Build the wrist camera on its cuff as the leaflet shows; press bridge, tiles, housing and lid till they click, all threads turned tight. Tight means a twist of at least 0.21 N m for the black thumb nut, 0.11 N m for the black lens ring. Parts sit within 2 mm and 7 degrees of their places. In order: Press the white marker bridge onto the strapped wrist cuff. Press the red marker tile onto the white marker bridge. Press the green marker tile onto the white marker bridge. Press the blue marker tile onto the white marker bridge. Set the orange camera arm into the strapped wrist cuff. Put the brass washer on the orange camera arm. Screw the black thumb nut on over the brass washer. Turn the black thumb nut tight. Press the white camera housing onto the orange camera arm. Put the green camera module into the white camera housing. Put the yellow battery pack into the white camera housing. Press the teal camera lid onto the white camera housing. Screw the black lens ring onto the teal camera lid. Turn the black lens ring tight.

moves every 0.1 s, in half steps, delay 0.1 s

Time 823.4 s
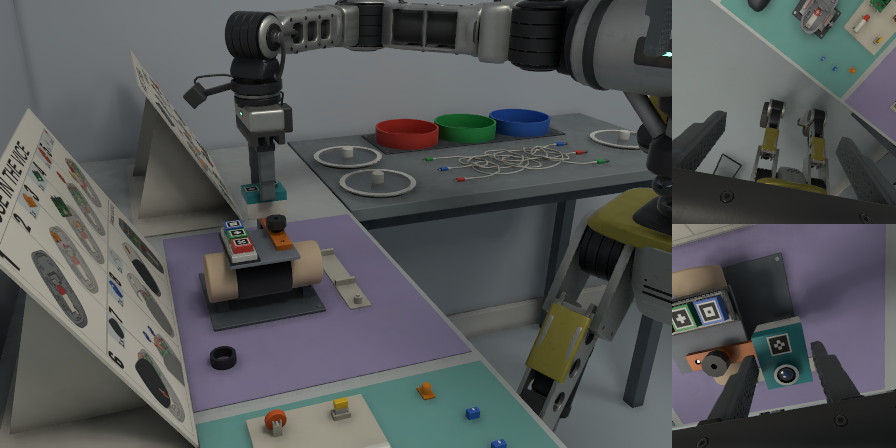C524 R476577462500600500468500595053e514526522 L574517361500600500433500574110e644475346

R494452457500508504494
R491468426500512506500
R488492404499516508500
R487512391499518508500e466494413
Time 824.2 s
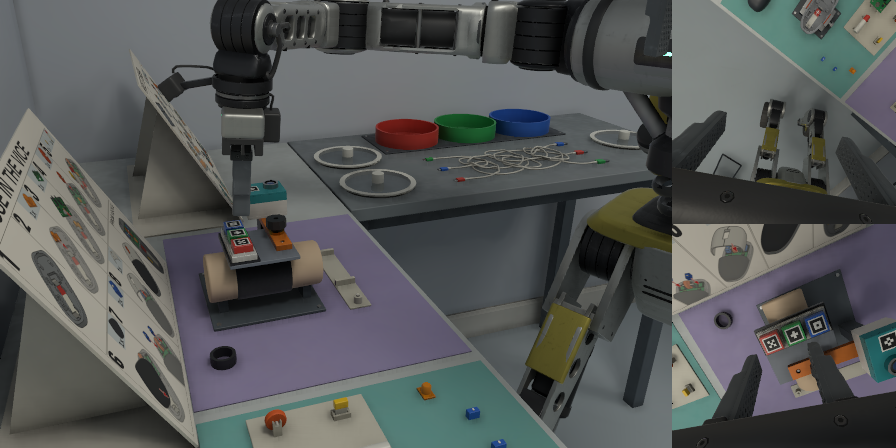C524 R472572430491600501486498599047e504524496 L574517361500600500433500574110e644475346

R488552410497516509500
R491576433497512508500
R493594455498508506500
R496594471499504504500
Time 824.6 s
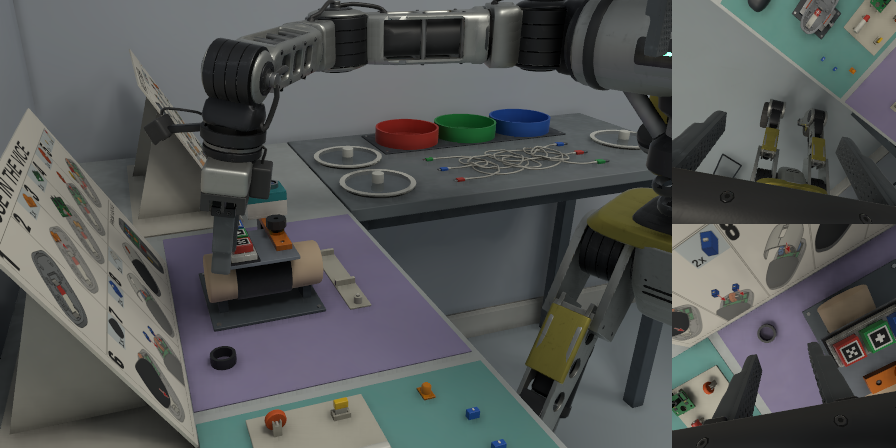C524 R469586409485599501498499600047e503530475 L574517361500600500433500574110e644475346

R496580475497504503500
R498558482
R498540489
R498520495
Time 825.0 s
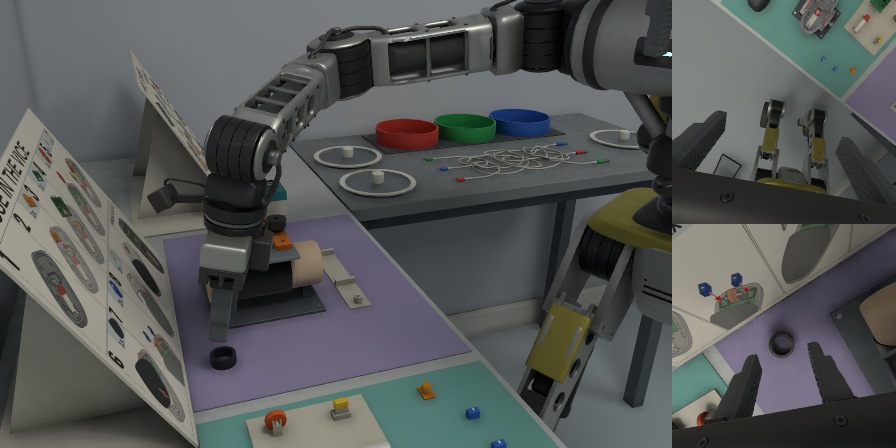C524 R469600405483599500501500600047e504535471 L574517361500600500433500574110e644475346

hold
hold
hold
R500514500
R500528500
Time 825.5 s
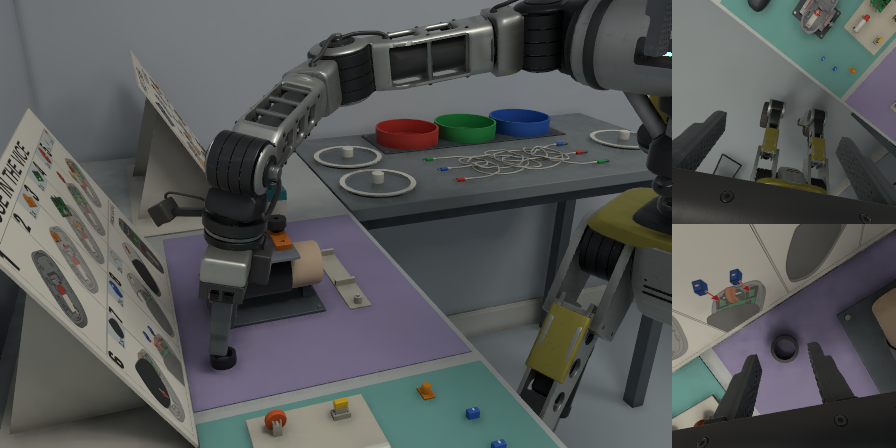C524 R469603404483599500501500600047e504537470 L574517361500600500433500574110e644475346

R499530502
R499522502
R500516500
R500512500
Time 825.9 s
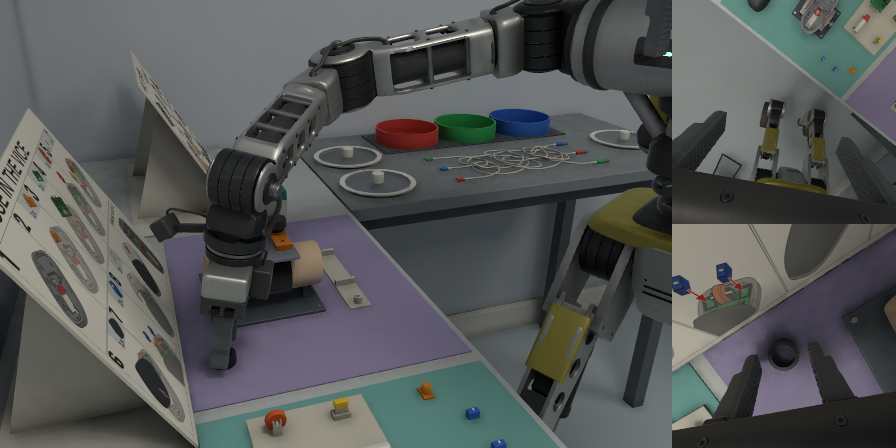C524 R468608404483599500501500600047e505539469 L574517361500600500433500574110e644475346

R500508500
R500504500
R500502500
R500502500502500501460
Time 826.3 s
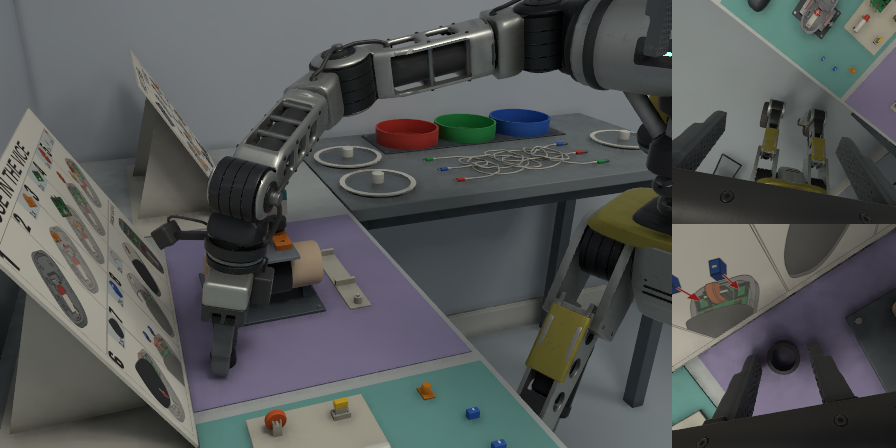C524 R468610404483599500501500600047e505540469 L574517361500600500433500574110e644475346

R500500500502500501460
R500500500500500500465
hold
R500498500
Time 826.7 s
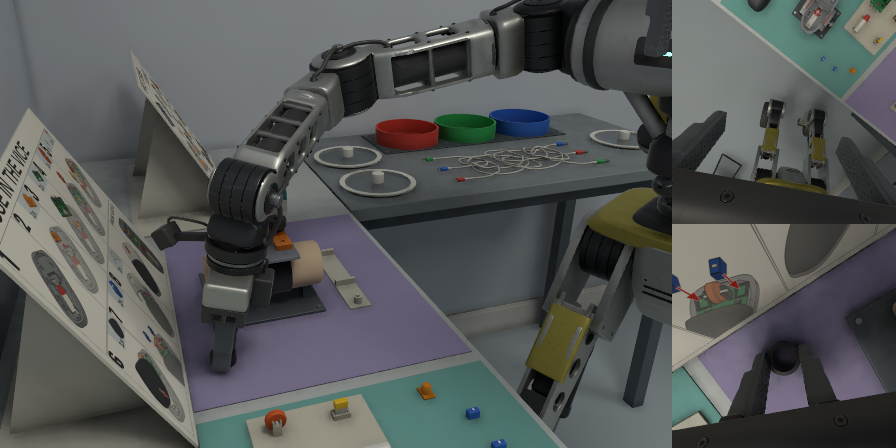C524 R468610404483598501501499600030e505540469 L574517361500600500433500574110e644475346

R500486500
R501472503
R503454510500498500500
R502438518500496500500
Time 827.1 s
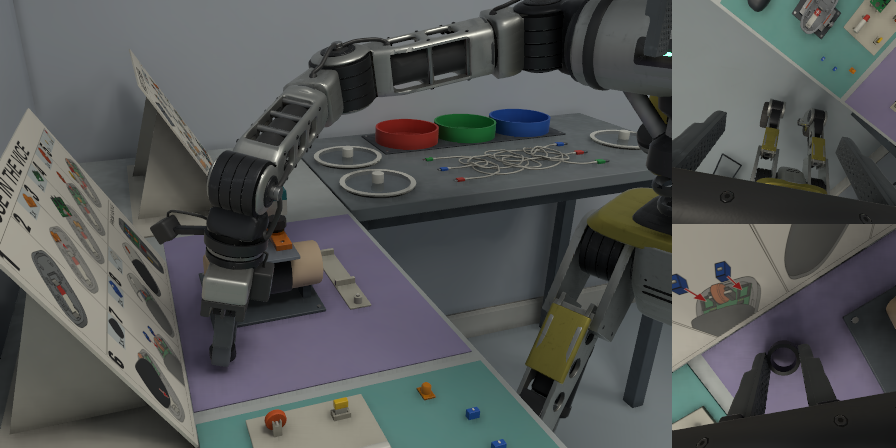C524 R469606405483599500501500600030e504537471 L574517361500600500433500574110e644475346

R503422527500494500500
R505412532500492500500
R506408536501492498500
R508412541501490498500
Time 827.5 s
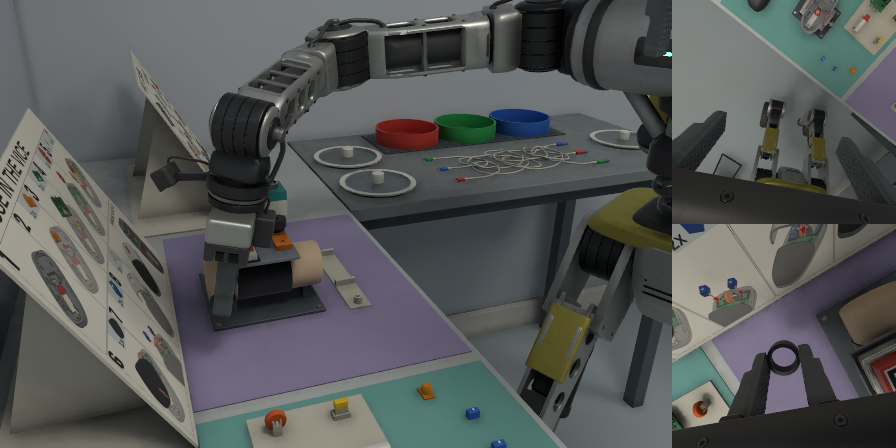C524 R469591410482598499496500600030e503532478 L574517361500600500433500574110e644475346

R509426557501486498500
R512444572501482498500
R515462587501480498500
R517474594500478500500
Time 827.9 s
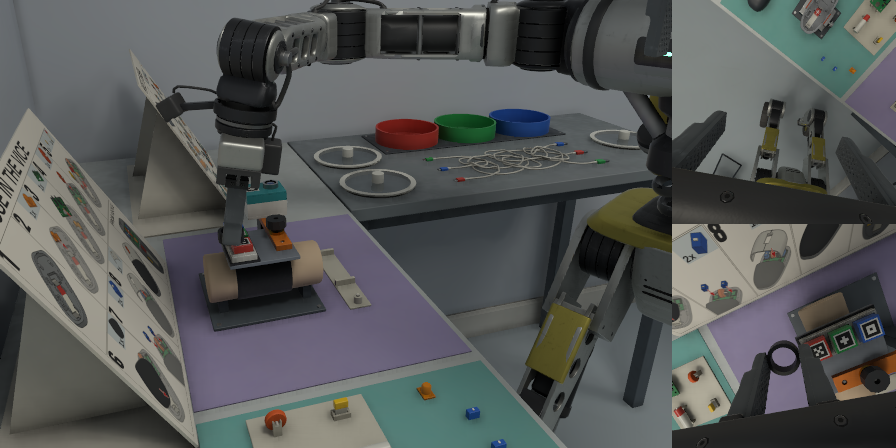C524 R471575421483599497486500599030e503525491 L574517361500600500433500574110e644475346

R516478595500478500500
R516480595502478501500
R516480595503476499500
R515484593501476498500
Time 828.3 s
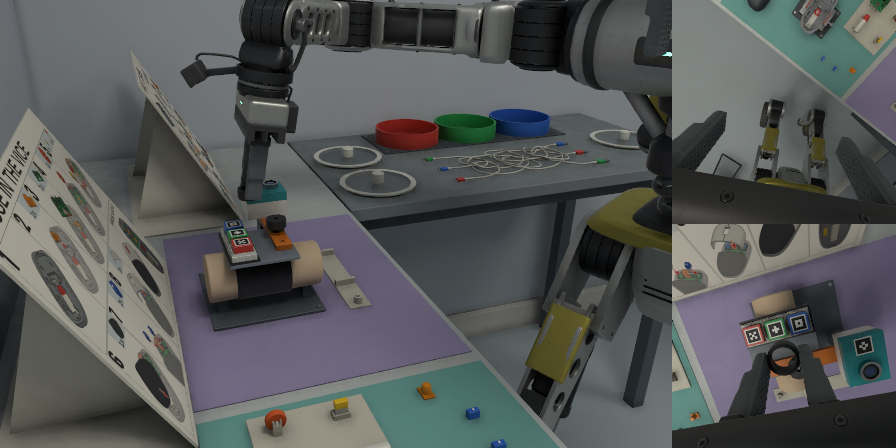C524 R475570444483598495468500595030e511524517 L574517361500600500433500574110e644475346

R515496582500480500500
R513512569500484500500
R507520545500490500500
R503522527500494500500
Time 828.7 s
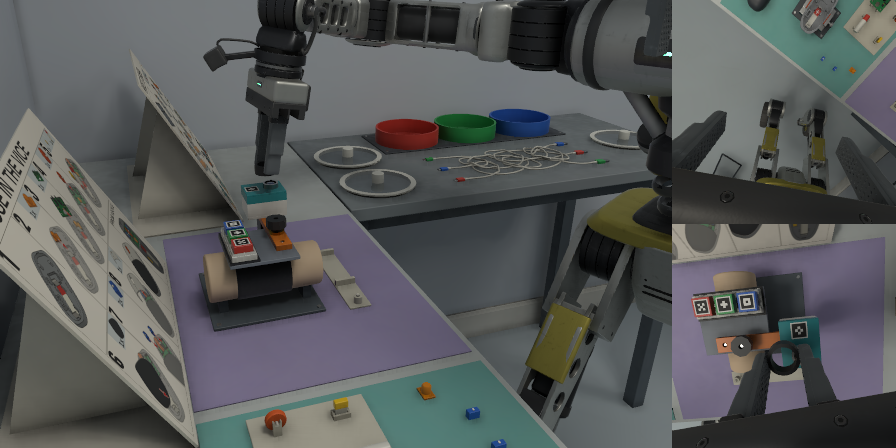C524 R478570461484598492455500589030e519525530 L574517361500600500433500574110e644475346

R502514511
hold
hold
R498506499
